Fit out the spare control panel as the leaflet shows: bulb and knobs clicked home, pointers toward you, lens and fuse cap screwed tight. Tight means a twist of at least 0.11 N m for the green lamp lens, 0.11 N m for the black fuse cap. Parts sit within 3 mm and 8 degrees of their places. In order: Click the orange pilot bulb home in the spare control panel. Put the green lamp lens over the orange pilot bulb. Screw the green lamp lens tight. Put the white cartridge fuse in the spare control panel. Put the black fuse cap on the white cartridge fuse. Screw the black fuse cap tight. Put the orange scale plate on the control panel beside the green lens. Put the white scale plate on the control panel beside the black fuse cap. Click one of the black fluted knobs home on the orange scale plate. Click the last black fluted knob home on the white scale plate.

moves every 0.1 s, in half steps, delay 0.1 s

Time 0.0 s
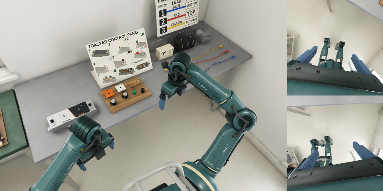C552 R532671373499600500573501568110e591652342 L461681312500600499573500568110e426660256

hold
R500494500 L500494500
R500482500e500482500 L500482500e500482500
R500466500e500464500 L500466500e500464500
R500452500e498454499 L500452500e502454501
R500448500e496454499 L500448500e504454501
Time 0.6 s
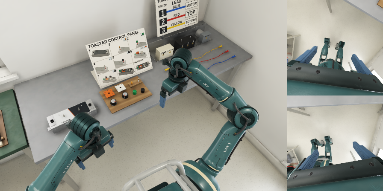C552 R532664373499600500573501568110e590646341 L461674312500600499573500568110e426654256

R500452500e498456499 L500452500e502456501
R500458500e500458500 L500458500e500458500
R500462500e502460501 L500462500e498460499
R500472500e508464502 L500472500e494464498
hold
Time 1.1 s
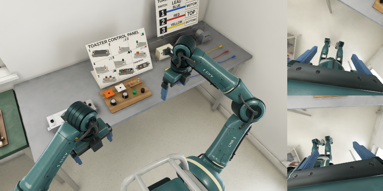C552 R532653373499600500573501568110e590634342 L461663312500600499573500568110e426643256

hold
hold
hold
hold
hold
B501498499
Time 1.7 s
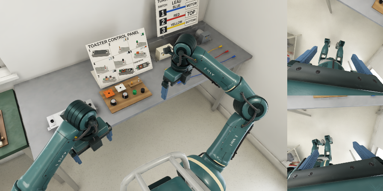C552 R532653373499600500573501568110e591634342 L461663312500600499573500568110e426642256

B504495498
B507491497
B509488497
B512484496
B514481494
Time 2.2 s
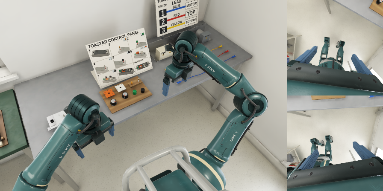C552 R535653380499600500574501567110e593634347 L463663319500600499574500567110e427642263

B516478493
B518475492
B520473491
B522471491
B523468490
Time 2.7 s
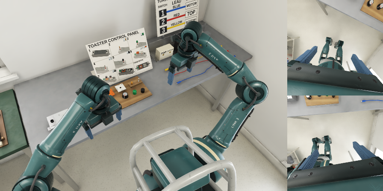C552 R542653396499600500576501565110e599634362 L468663338500600499576500565110e431642283

B525466490
B526464489
B527463488
B528462488
B528462488
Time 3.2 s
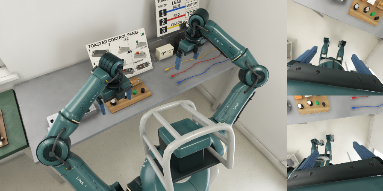C552 R553653419499600500579501561110e608634383 L477663364500600499579500562110e437642311

B528461488
B529461488
B529461488
B528461488
B527462488
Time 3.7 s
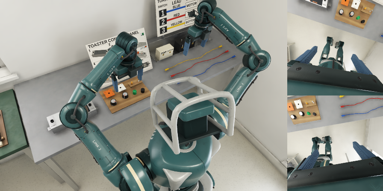C552 R566653444499600500582501558110e620634405 L487663392500600499581500558110e445642341

B527463489
B526465489
B524467489
B522469490
B521471491
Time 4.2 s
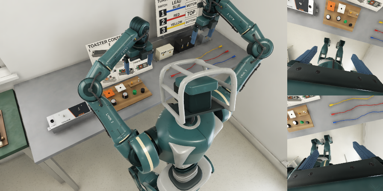C552 R579653465499600500584501554110e631634423 L498663417500600499584501555110e454642367

B520474492
B518476493
B515479494
B513482494
B511486495
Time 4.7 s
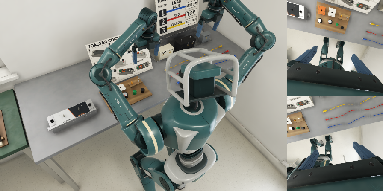C552 R587653478499600500585501552110e638634436 L506663432500600499585501552110e460642384

B508489496
B506492498
hold
hold
hold
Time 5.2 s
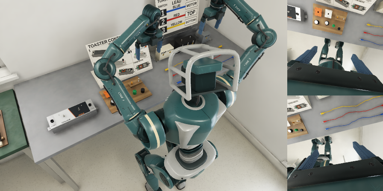C552 R590653482499600500586501552110e640634439 L507663437500600499586500552110e461642389

hold
hold
L496512507500494500460e498496493
L487524513502488501460e495492484
L480538523502482501460e493490481
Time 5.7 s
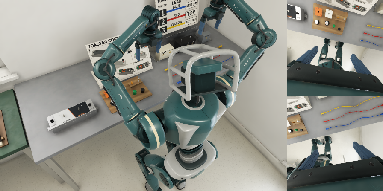C552 R590653482499600500586501552110e640634439 L506665438500600500583501555097e461641387

L476552530500476500460e491498489
L469564536500470500460e485514501
L466574542500468500460e480526508
L463578545500466500460
L463578545502464501465
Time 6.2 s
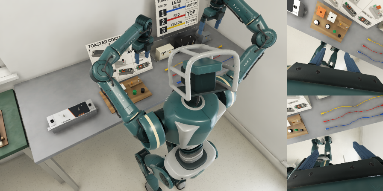C552 R590653482499600500586501552110e640634439 L498683448500600499565501576052e457645388

L463578543502462501500
L466580542501464498500
L468584540501464498500e490530518
L469586536502464501500e492530518
L473586531502464501500e489540522
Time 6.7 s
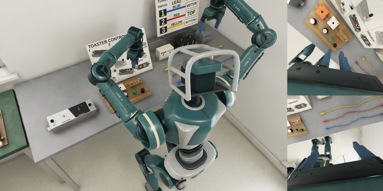C552 R590653482499600500586501552110e640634439 L489706459500600500535500594026e454654393

L476588528502464501500
L479590525500464500500
L485590520500466500500
L489582513502470501500
L493572508502474501500
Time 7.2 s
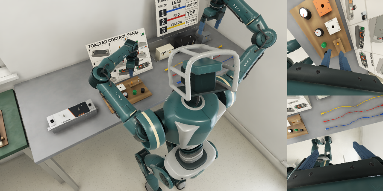C552 R590653482499600500586501552110e640634439 L484730465500600500503500600026e452665398

L494560504500478500500
L497548503500482500500
L499536502500490500500
L500524500
L500514500
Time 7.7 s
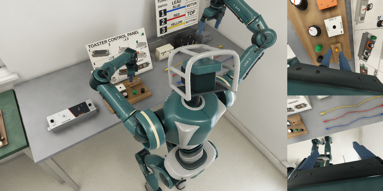C552 R590653482499600500586501552110e640634439 L483742466500600499490501599026e451671400

hold
hold
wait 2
L504508508
L508516513500498500500
L507524511
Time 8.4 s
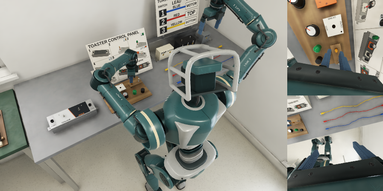C552 R590653482499600500586501552110e640634439 L485745468500600499489500599026e452672402

L503526505e506508508
L502524501e504504506
L502516501
L500508500
hold
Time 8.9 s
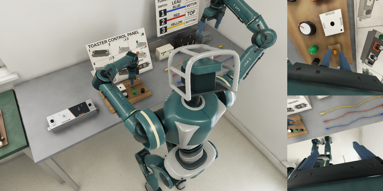C552 R590653482499600500586501552110e640634439 L485749468500600499489501599026e453674403

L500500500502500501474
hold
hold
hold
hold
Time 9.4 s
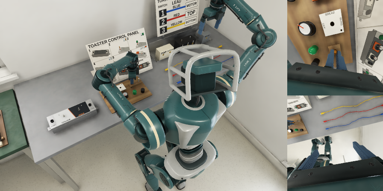C552 R590653482499600500586501552110e640634439 L485749468499600500489500599009e453674403

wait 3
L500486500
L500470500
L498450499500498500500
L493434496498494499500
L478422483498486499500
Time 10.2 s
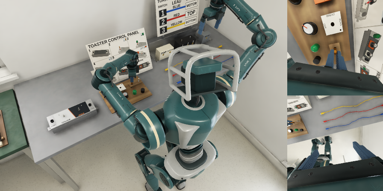C552 R590653482499600500586501552110e640634439 L485741468500600500488500599010e453669401

L460424468500482500500
L440446451500480500500
L424472442500480500500
L416490435498478499500e452490421
L414498435498478499500e456494421
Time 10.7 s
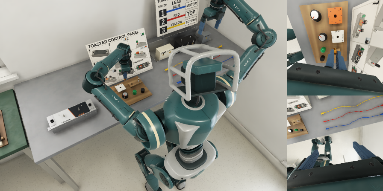C552 R590653482499600500586501552110e640634439 L470727456500600500471500596009e442663384

L416500433500480500500
L414502433500480500500
L414500435500478500500
L414500435497478501500
L416500435497480501500e481512429
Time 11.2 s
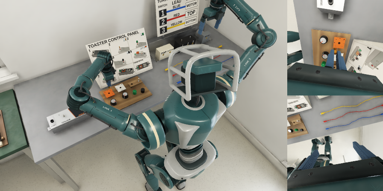C552 R590653482499600500586501552110e640634439 L446727439500600501452499588009e432666362

L416500435500480500500e485512428
L414500433500480500500e488516433
L414500433499480502500
L416500435499478502500
L414500435498478499500
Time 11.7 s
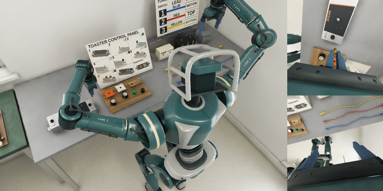C552 R590653482499600500586501552110e640634439 L423727421500600500436499577009e429671344

L414500433498480499500
L416500433499480502500
L416500435499478502500e501516463
L416500435500478500500e503510472
L416500435500480500500e503508478
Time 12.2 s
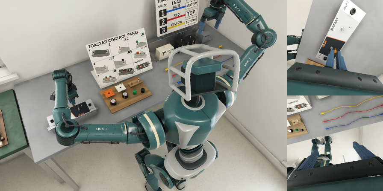C552 R590653482499600500586501551110e640634439 L398727401500600500421500561009e429676333

L418500436499480502500
L424500442499482502500
L434504450498484499500
L450512461498486499500
L463520471499490502500
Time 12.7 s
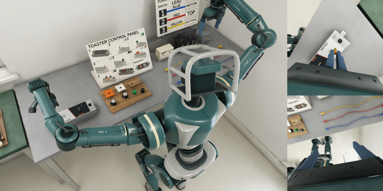C552 R590653482499600500586501552110e640634439 L380727387501600500413501548009e429678331

L478524483499494502500
L492522493
L498514499
hold
hold
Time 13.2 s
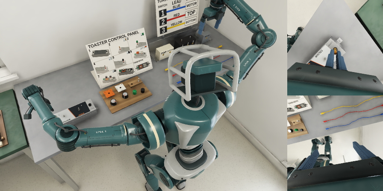C552 R590653482499600500586501552110e640634439 L376732384500600500411500545009e429680331

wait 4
L502500507
L503500511
L502500513
L501502509
L501502504
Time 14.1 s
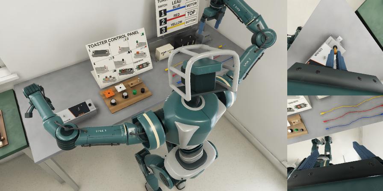C552 R590653482499600500586501552110e640634439 L376732387500600499411500545009e428679332

L499500502502500501500
hold
L500500500
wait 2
L500502500
L500506500
L501508498
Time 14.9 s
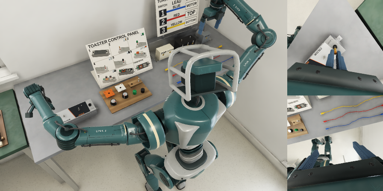C552 R590653482499600500586501552110e640634439 L376733387500600500411500545009e428679332

L501510498
L500510500
L500510500
L500510500
L500510500
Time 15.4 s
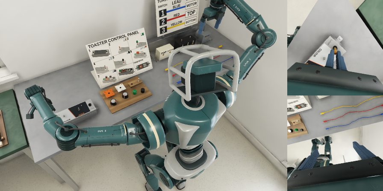C552 R590653482499600500586501552110e640634439 L376735387500600500411500545009e428680332

L500510500
L500510500
L500510500
L502510501
L500510500
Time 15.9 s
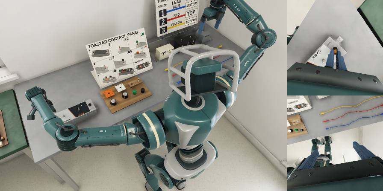C552 R590653482499600500586501552110e640634439 L376738387500600500411500545009e428681332

L500510500
L500510500
L500510500
L500510500
L500510500
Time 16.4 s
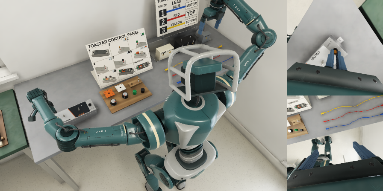C552 R590653482499600500586501552110e640634439 L376741387500600500411500545009e428682332

L500510500
L499508502
hold
L500504500
hold
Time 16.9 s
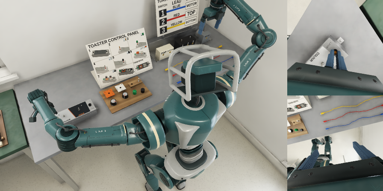C552 R590653482499600500586501552110e640634439 L376742387500600500411500545009e428682332

hold
L500500500
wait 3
L500500500500500500514
L500500500500500500510
hold
hold
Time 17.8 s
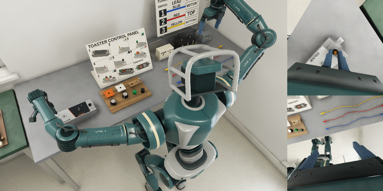C552 R590653482499600500586501552110e640634439 L376742387500600500411500545019e428682332

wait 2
L500488500
L504472501e498502499
L518458510500494500500
L536458520500490500523
L560470536500484500500
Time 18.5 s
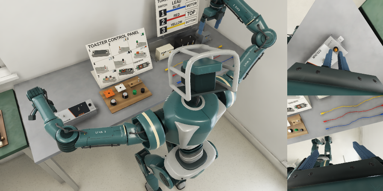C552 R590653482499600500586501552110e640634439 L380735389500600500409500542022e428682331

L580490547500480500500
L589500550501478498500
L590500552501478498500
L592502553501478498500
L594502553501476498500e498486518
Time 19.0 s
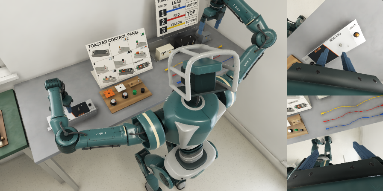C552 R590653482499600500586501552110e640634439 L401733401499600500403499525042e428681331

L592502553501476498500e498482527
L592500555500478500500e499476537
L592500555500478500500
L592500553501476498500
L593502551501476498500
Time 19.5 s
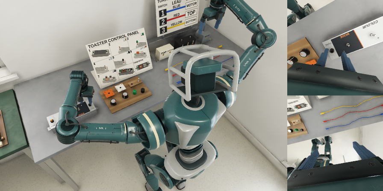C552 R590653482499600500586501552110e640634439 L426734415499600500400499503042e428675341

L590502552501478498500
L590500552501478498500
L592500553503476499500e513470569
L592500553502476501500
L590500552500478500500
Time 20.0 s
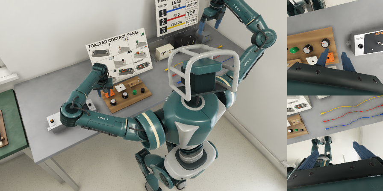C552 R590653482499600500586501552110e640634439 L451734429500600500402500481042e431669359

L590502552501478498500
L592502553501476498500
L590502552501478498500
L587504551501478498500e543482577
L578514546503480499500
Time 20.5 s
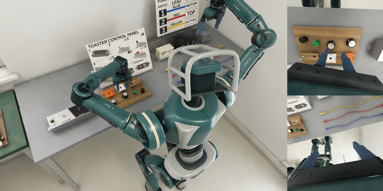C552 R590653482499600500586501552110e640634439 L476735443500600499408500461042e440664382

L564524535502484501500
L545534525500486500500
L526538517500488500500
L512536508
L504526501
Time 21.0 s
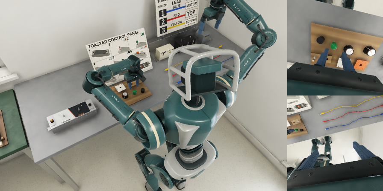C552 R590653482499600500586501552110e640634439 L489743450499600500414499449042e447666393

L500512500
L500504500
hold
hold
hold
L503514499
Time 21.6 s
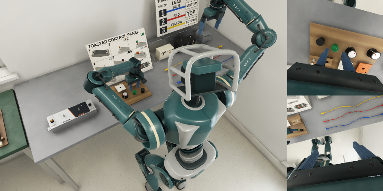C552 R590653482499600500586501552110e640634439 L490745450500600500414500449042e447667393

L505526497
L503534499
L500534500
L500528500
L500518500
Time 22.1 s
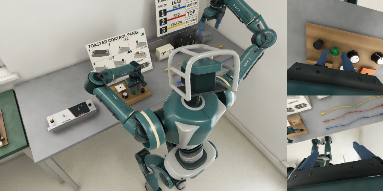C552 R590653482499600500586501552110e640634439 L490753450500600500414500449042e447671395

L500508500
hold
L500500500
L500500500501500498460
L500500500501500498460
L500500500500500500461
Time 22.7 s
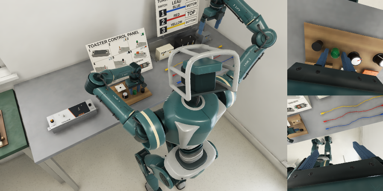C552 R590653482499600500586501552110e640634439 L490754450500600500414500449030e446672395

hold
hold
hold
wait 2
L500486500
L500470500500498500500
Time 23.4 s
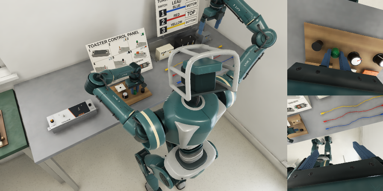C552 R590653482499600500586501552110e640634439 L490752450500600500414500449026e446671395

L499448497500494500500
L494432494500490500500e500462479
L475422486500480500500
L452424474500472500500
L429446460500470500500
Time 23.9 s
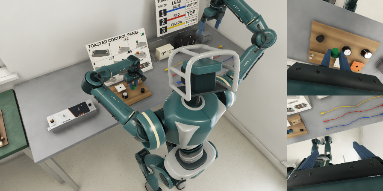C552 R590653482499600500586501552110e640634439 L485735447500600501423500437026e444662386

L413474451498470499500
L404492446498468499500
L404498446500468500500e464508415
L404500446499468502500e471510419
L404502446497468501500e475516421
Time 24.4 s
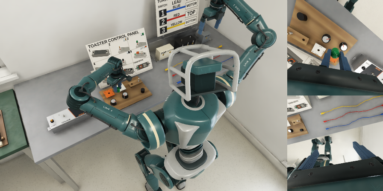C552 R590653482499600500586501552110e640634439 L460732433500600501444500417026e433664363

L404502446500468500500e479520420
L404500446500468500500e485522424
L404500446500468500500e488524431
L404500446497470501500e489534436
L404500446499470502500e491540443
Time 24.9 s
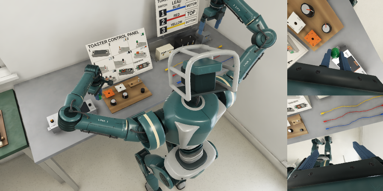C552 R590653482499600500586501552110e640634439 L433732419500600500471501404026e429671343

L404502444499468502500
L404500444500468500500
L404500446500468500500
L404500446497468501500
L406500447497468501500
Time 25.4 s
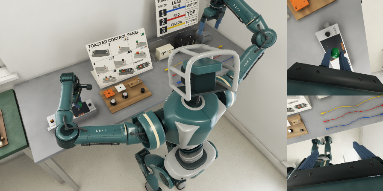C552 R590653482499600500586501552110e640634439 L407732404500600500501500400026e429678332

L406500447500468500500
L407500449500470500500e502502492
L415500452499472502500e503494499
L425500459499476502500e498504508
L438506465499480502500
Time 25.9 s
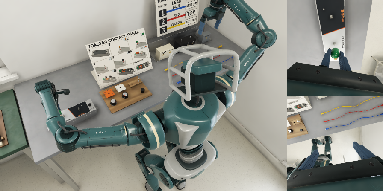C552 R590653482499600500586501552110e640634439 L383732391501600500528500404026e429680330

L452514474499484502500
L471516486499490502500
L487518494
L497512497
hold
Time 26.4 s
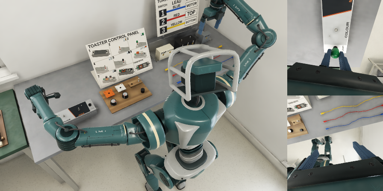C552 R590653482499600500586501552110e640634439 L376736386500600500536500407026e428681332

L500500500
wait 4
L499502502
L499506502
L500510500
L500510500
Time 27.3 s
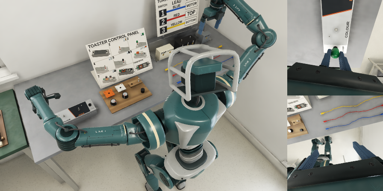C552 R590653482499600500586501552110e640634439 L376737387500600500536500407026e428681332

L500510500
L500510500
L500512500
L500512500
L500510500
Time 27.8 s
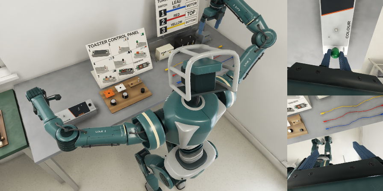C552 R590653482499600500586501552110e640634439 L376740387500600500536500407026e428682332

L500508500
hold
hold
L500504500500544500500
L500504500500588500500
